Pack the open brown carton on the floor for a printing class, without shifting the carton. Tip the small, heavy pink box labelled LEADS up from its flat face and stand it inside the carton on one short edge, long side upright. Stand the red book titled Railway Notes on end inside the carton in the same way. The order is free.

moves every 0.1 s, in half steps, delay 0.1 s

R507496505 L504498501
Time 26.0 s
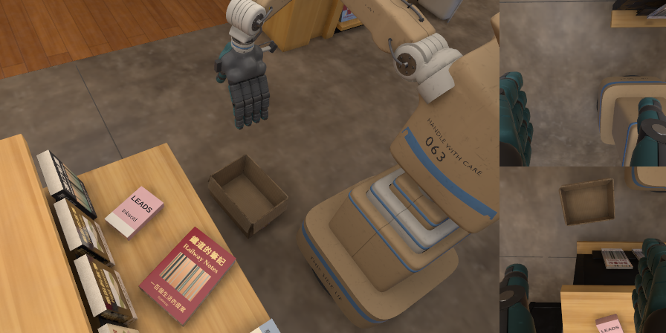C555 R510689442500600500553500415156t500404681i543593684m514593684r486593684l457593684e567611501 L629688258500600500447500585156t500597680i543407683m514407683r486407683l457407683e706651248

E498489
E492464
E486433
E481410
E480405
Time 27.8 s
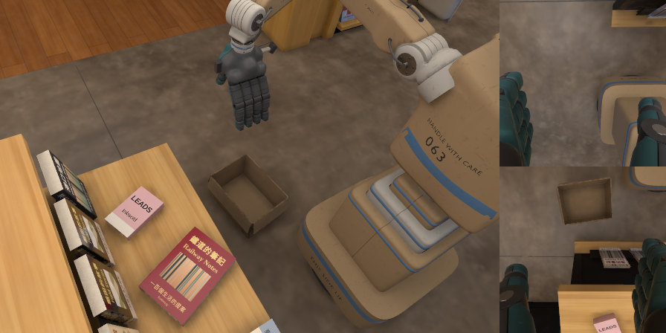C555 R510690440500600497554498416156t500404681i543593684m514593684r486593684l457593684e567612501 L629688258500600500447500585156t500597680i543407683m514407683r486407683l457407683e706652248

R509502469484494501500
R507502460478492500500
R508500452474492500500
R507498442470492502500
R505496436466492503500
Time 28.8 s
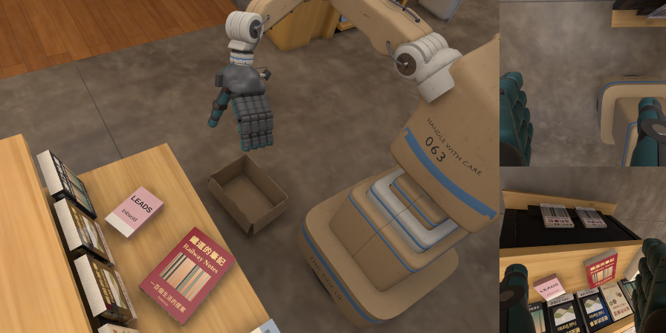C555 R510688406499583444566459437156t500404681i543593684m514593684r486593684l457593684e567622503 L629688258500600500447500585156t500597680i543407683m514407683r486407683l457407683e706652248

R482450424449504512500
R474442432447508514500
R465436441447512516500
R456432454447518516500
R446430467449524516500
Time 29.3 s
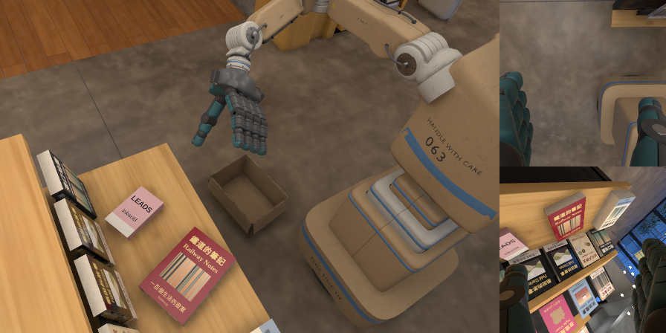C555 R502673386487548413569441457156t500404681i543593684m514593684r486593684l457593684e567633504 L629688258500600500447500585156t500597680i543407683m514407683r486407683l457407683e706652248

R437434483453530516500
R430440500455536514500
R422448520459542513500
R417460537465548511500
R415474553473552510500
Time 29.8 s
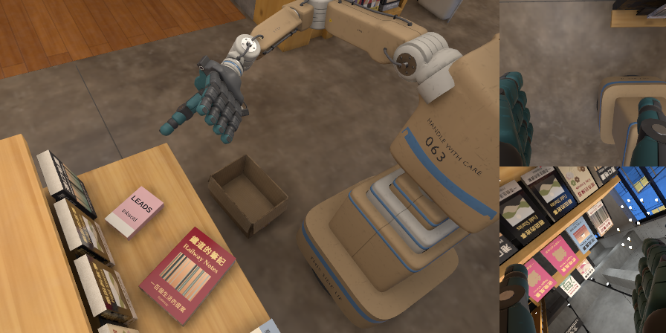C555 R481656384454507412564433461156t500404681i543593684m514593684r486593684l457593684e568646504 L629688258500600500447500585156t500597680i543407683m514407683r486407683l457407683e706652248

R416490567481556508500
R419504576491558509500
R427518580503558508500
R437526579516556505500
R448532570526550504500
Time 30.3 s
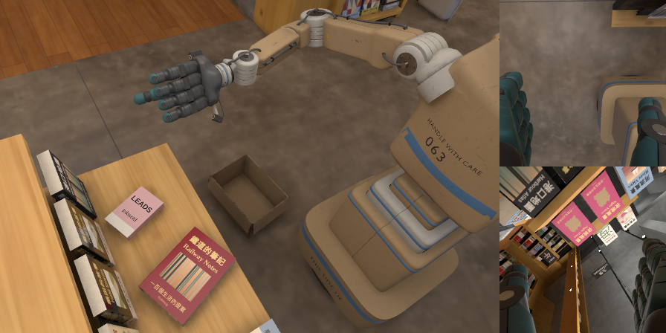C555 R458657403416495446544434439156t500404681i543593684m514593684r486593684l457593684e570661500 L629688258500600500447500585156t500597680i543407683m514407683r486407683l457407683e706651248

R459532557532544501500
R470530546538538497500
R479526536543532495500
R486526529545528494500
R490526521547522490500
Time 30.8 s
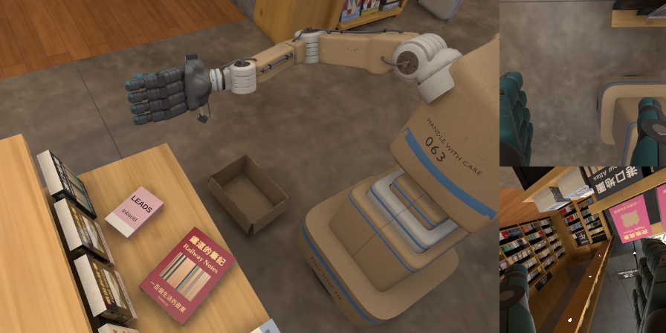C555 R447666417402509480515461409156t500404681i543593684m514593684r486593684l457593684e567672492 L629688258500600500447500585156t500597680i543407683m514407683r486407683l457407683e706651248

R497526516547518484500
R501526510548512482500
R508526503546508480500
R512528499546504478500
R517526493544500474500
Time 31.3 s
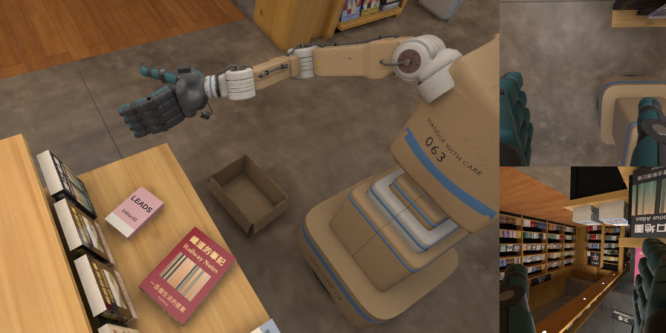C555 R447675420404529501500505400156t500404681i543593684m514593684r486593684l457593684e563680480 L629688258500600500447500585156t500597680i543407683m514407683r486407683l457407683e706651248

R521528488543496471500
R523526484541492471500
R524524480539488469500
R526520474537484469500
R529516466533482469500
